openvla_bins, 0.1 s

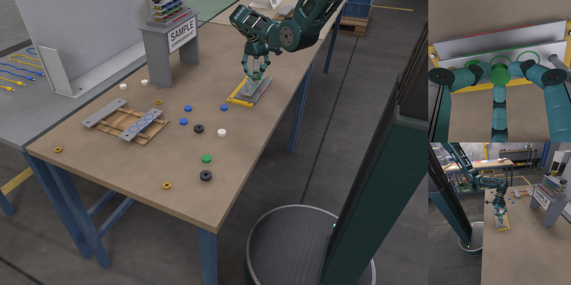R 161 -267 1188, 2 76 65, -92 28 -29, 25, tips 0 -21 152, 18 10 153, -18 10 153. Base. Camera 1442, -2 -76 -65

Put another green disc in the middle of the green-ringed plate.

128 131 131 128 128 128 17 128 128 128 128 128 128 128 128 128 128 128 128
